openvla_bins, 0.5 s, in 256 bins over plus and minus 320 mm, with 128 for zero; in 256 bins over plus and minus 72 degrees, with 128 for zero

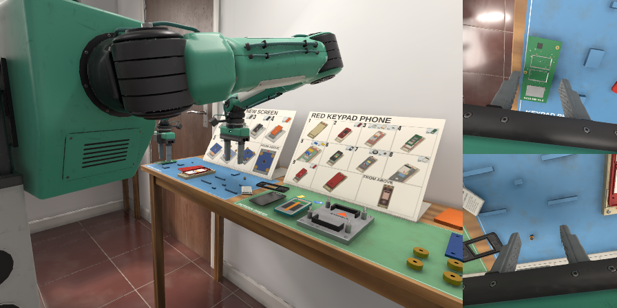R 9 19 973, -3 98 21, -70 -17 69, 56. L -310 17 1208, -2 98 20, 69 16 -71, 56. Base. Camera 305, 3 -98 -21

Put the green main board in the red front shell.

161 134 103 128 128 128 129 128 128 128 128 128 128 130 128 128 128
